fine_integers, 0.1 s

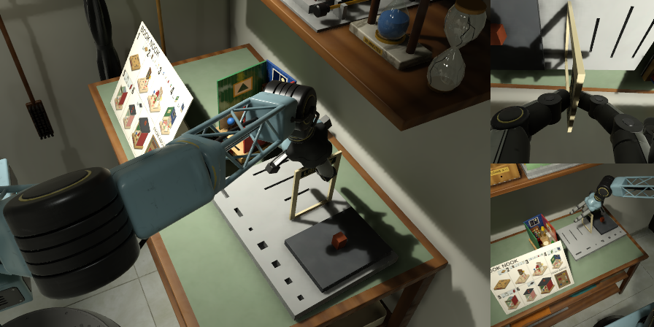R 833 -75 194, 42 16 -89, -16 98 10, 0, tips 0 -13 175, 30 111 168, 0 10 177, -30 110 168. Base. Camera 374 -700 973, 28 64 -71, 92 -40 0
83280,-7502,19433,-1836,26782,1836,0,0,-1285,17493,3034,11139,16761,0,1000,17729,-3034,11033,16847,0,0,0

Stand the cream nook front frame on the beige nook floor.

83254,-7492,21159,-1836,26777,1831,40,0,461,16666,3034,10330,17261,0,-1778,16210,-3034,10443,17241,7,-1,-3
